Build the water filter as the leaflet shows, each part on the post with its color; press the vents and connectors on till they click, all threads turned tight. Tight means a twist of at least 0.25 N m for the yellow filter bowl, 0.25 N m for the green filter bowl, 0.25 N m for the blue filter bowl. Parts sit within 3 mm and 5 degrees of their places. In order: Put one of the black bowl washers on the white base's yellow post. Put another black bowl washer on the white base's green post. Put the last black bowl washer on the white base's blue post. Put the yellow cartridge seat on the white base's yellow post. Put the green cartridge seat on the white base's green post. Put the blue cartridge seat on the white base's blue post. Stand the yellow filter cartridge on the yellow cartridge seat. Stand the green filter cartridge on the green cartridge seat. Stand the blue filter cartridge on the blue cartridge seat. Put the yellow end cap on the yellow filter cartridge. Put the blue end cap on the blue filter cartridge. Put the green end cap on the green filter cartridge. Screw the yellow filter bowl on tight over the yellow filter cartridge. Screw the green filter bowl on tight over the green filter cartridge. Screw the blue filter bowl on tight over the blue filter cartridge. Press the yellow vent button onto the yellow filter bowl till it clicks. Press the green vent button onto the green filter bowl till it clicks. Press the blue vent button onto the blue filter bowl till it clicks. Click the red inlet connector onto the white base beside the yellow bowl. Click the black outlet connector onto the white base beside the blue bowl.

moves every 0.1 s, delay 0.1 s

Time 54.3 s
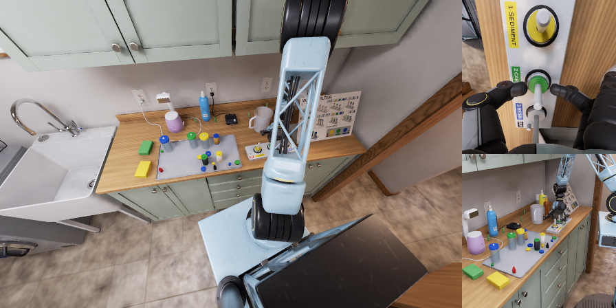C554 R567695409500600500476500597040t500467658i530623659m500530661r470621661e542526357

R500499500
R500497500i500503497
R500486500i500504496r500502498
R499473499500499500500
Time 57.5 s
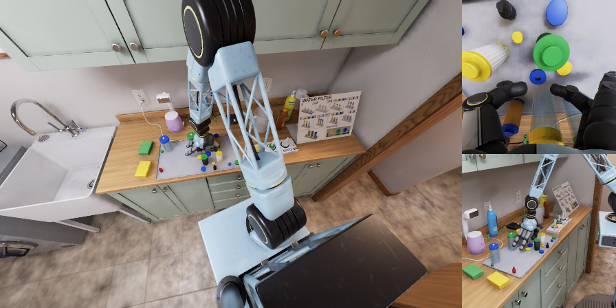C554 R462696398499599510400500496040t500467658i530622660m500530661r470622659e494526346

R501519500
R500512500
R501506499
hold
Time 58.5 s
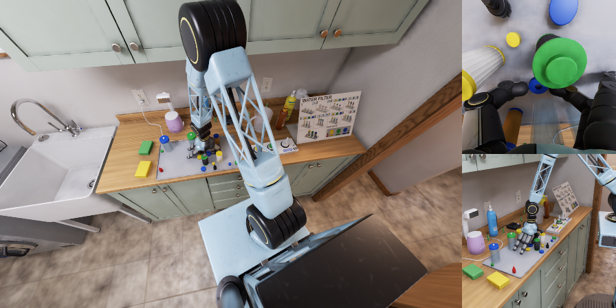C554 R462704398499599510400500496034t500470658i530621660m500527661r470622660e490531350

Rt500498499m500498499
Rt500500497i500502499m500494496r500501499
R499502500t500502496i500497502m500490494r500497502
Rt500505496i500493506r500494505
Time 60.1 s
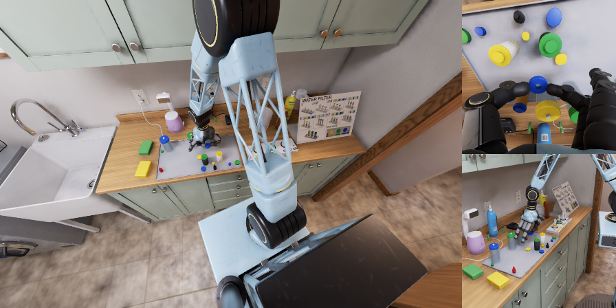C554 R465679397499599510400499499029t500471658i530603673m500523660r470605672e504516335

R557473493499516500500i500496502r500496502
R563484492498518500500i500497501r500498501
R566493492498520499500t500507497r500498501
R566498492499521499500
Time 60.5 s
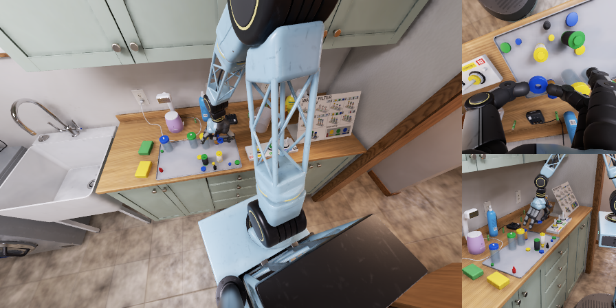C554 R488666394501600509402499521029t500471658i530597675m500523660r470600674e518508322

R567500493499521499500i500498501
R567501496499522499500
R567502499499523499500
R566502502499523499500
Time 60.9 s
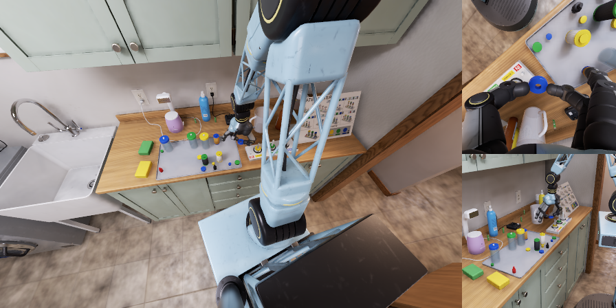C554 R517666392503600507414499551029t500471658i530595676m500523660r470599675e526505318

R566502507500522499500
R566503512500522498500
R565504517500522498500
R563504522500521498500
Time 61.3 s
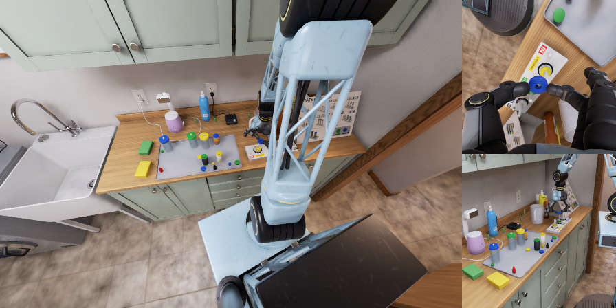C554 R546667395505600505437500577029t500471658i530594677m500523660r470599675e533506322

R561505527500519498500e509513532
R560506530501518498500e510516535
R556509530501516498500
R551513526501513498500
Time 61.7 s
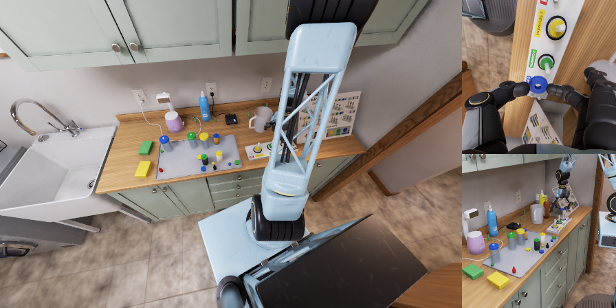C554 R573669406508600503463500593029t500471658i530594677m500523660r470599675e538512335

R537517520501509499500
R519519511
R506515504
R501506501501500499500
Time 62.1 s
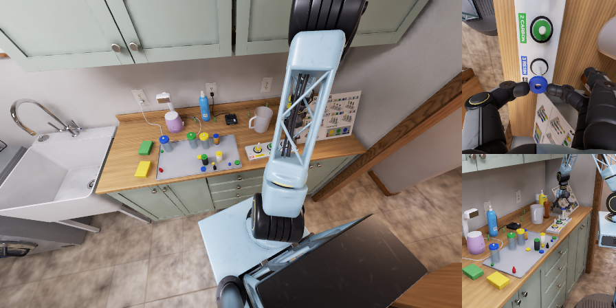C554 R589676414509600502476500597029t500471658i530594677m500523660r470599675e544520348

hold
R499500500
hold
R500502501
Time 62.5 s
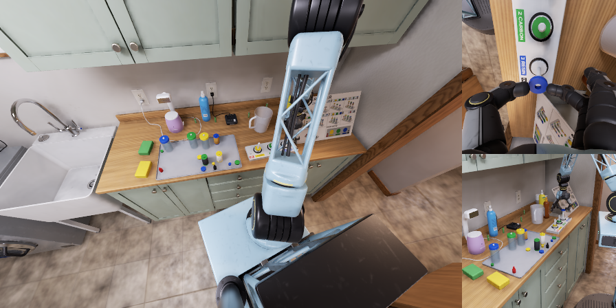C554 R590677415510600502476500597029t500471658i530594677m500523660r470599675e545520349

R500504501
R500506501
R500508500
R500510500
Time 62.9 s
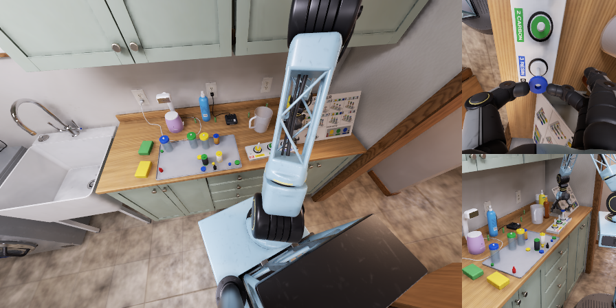C554 R590679415510600503476500597029t500471658i530594677m500523660r470599675e545521351

R499513500
R499519500
R500527500
R500529500
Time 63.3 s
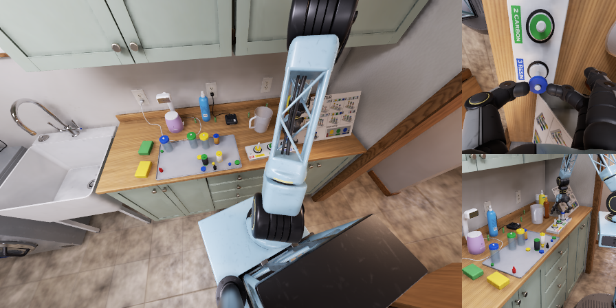C554 R590685415510600502476500597029t500471658i530594677m500523660r470599675e546524355

R500522500
R499512499
R499505499
R500501500
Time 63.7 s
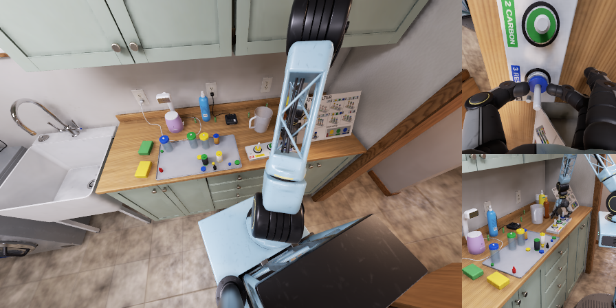C554 R590695415510600502476500597029t500471658i530594677m500523660r470599675e548529361

hold
hold
Rt500504498m500495498
Rt500499500m500499500
Rm500501500
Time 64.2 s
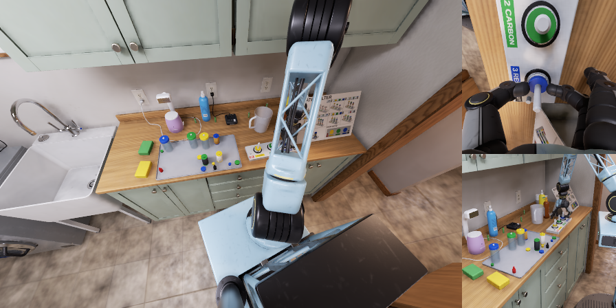C554 R590695415510600503476500597029t500471658i530594677m500523660r470599675e548529361

hold
Rt500498500m500502500
Rt500497500i500511494m500505500r500509494
Rt500494500i500517491m500508500r500515491
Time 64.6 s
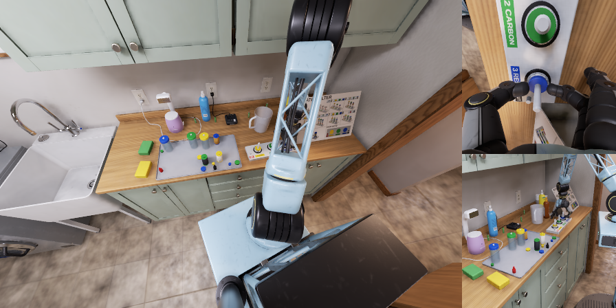C554 R590695415510600503476500597031t500470658i530595677m500525660r470599675e548529361

Rt500491503i500517490m500510501r500519487
Rt500493503i500516489m500509503r500516489
Ri500514489r500511491
Ri500511491
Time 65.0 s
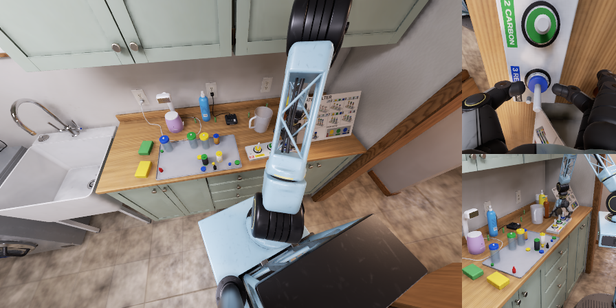C554 R590695415510599503476500597050t500462660i530615665m500535662r470620661e548529361

Ri500507494r500503497
Rr500502498
R500499500
R500493500
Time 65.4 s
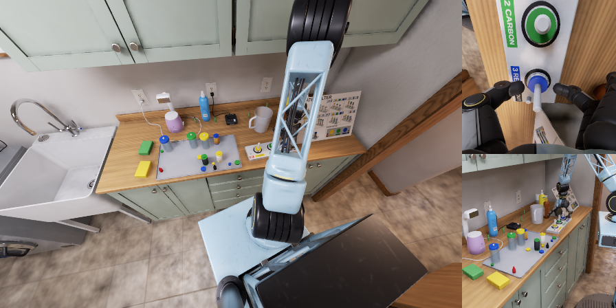C554 R590695415510600503476500597052t500461661i530624657m500537663r470624657e548529361

R500482500
R496472498
R490466494500502500500
R478468488500504501500i500501500
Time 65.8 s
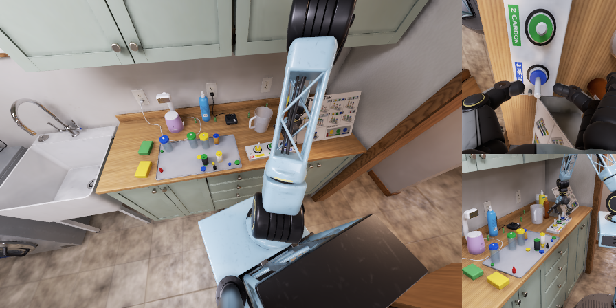C554 R589686415510599503477499597052t500461661i530624657m500537663r470624657e546525356

R462474480500506501500
R450482476500508501500
R443489477500509502500
R440494480499510502500
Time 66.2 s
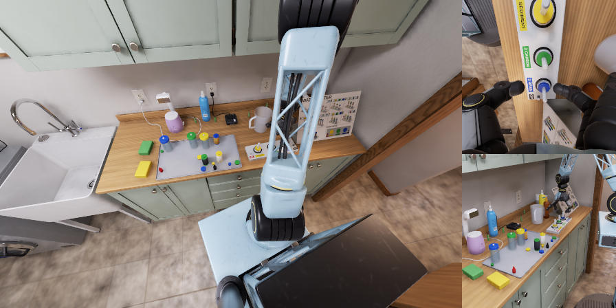C554 R571676406508600503487498599052t500461661i530625657m500537663r470624657e537516343

R439496484499511502500
R437497486500511502500
R437497486500512503500
R438497487500512503500
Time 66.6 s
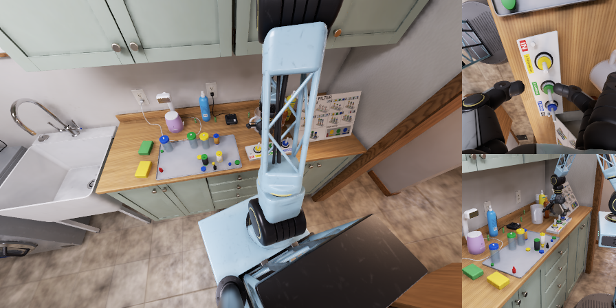C554 R544674398506600502504498600052t500461661i530625657m500537663r470624657e525511333

R437498488500511503500
R436499489499511503500
R437500489499511503500
R438501489500510502500
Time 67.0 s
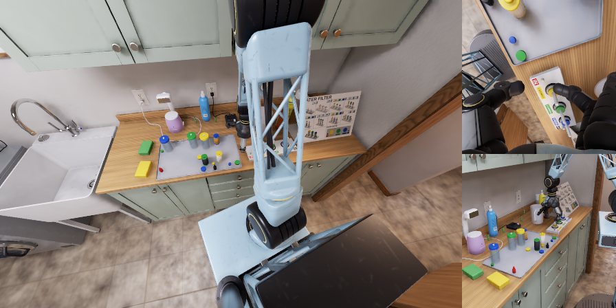C554 R516673393503600501522499598052t500461661i530625657m500537663r470624657e514510326

R438501488500509502500
R441504489500508502500e474504494
R448508492500506502500e474506498
R462511494500504502500
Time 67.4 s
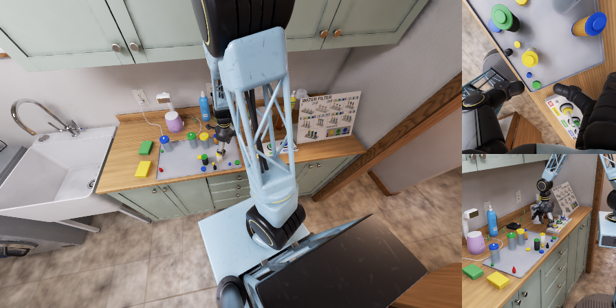C554 R490675387502600501535499594052t500461661i530625657m500537663r470624657e503511322

R481514496
R494512499
hold
hold
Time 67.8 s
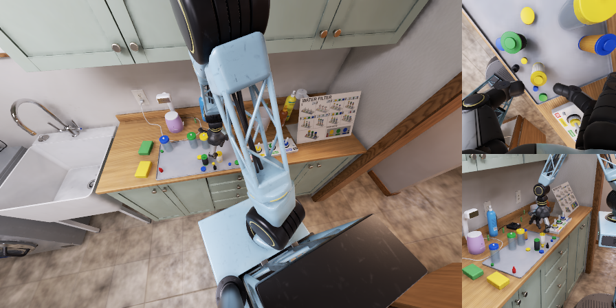C554 R482680386501600500537500593052t500461661i530625657m500537663r470624657e496514324

hold
hold
R500509501
R501518500
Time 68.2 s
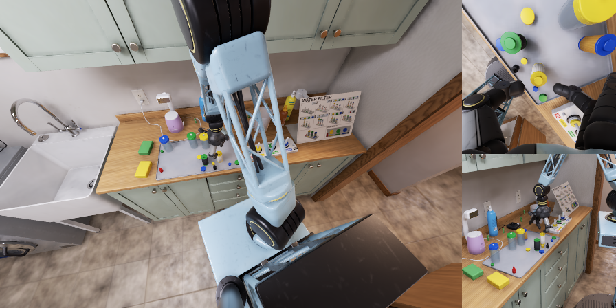C554 R482680386500600501537499593052t500461661i530625657m500537663r470624657e496514324

R501524500
R500525500
R500520499
R500512500
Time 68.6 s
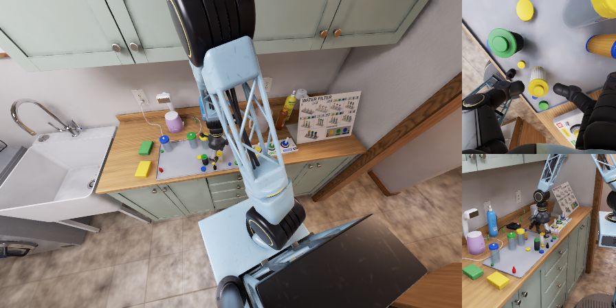C554 R482690386500600500537500593052t500461661i530625657m500537663r470624657e493519332

R501505500
hold
hold
hold
Rt500504497m500497497
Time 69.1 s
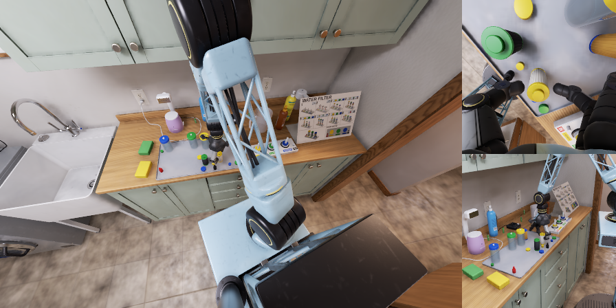C554 R482692386500600500537500593052t500461661i530625657m500537663r470624657e492520334

R499499500t500507497m500493497
Rt500510497m500490497
Rt500509499m500490499
Rm500494500
Rt500505500m500495500
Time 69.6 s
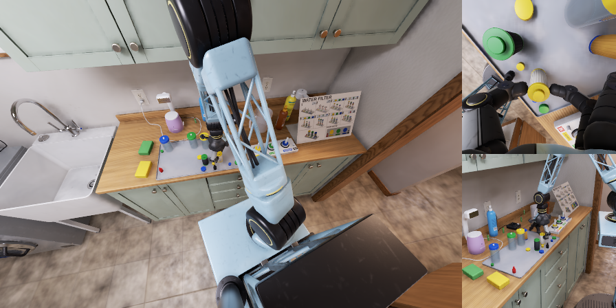C554 R482692386500600500537499593035t500470658i530625657m500528660r470624657e492520334

Rt500504499i500499501m500497498r500499501
Rt500506498i500496504m500493496r500494505
Rt500507497i500492507m500490495r500493506
Ri500491507r500492506
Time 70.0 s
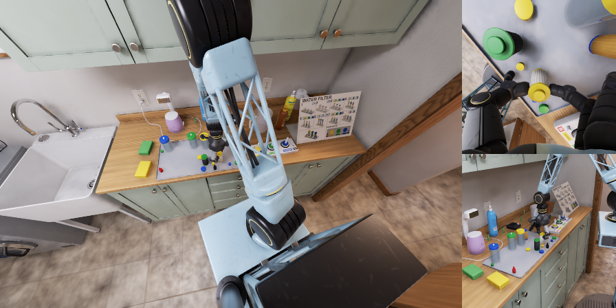C554 R482692386500600500537499593031t500472658i530623659m500526660r470621660e492520334

Ri500492507r500492506
R500499500i500492506r500492506
R501494500i500492505r500492505
R503486500i500492505r500492505
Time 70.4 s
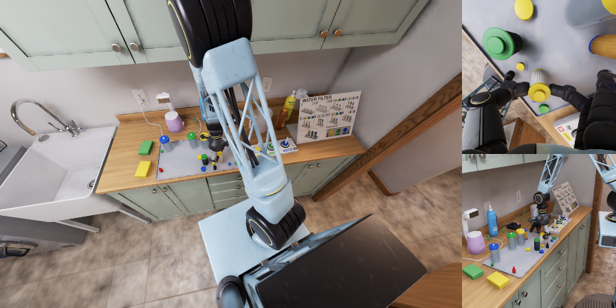C554 R482692386500600500537500593030t500473658i530612667m500526660r470612667e492520334

R514478503500496500500i500493504r500492505
R531471508499491500500i500493504r500492505
R546469513499487500500i500493504r500492504
R555470515500484500500i500494503r500492504
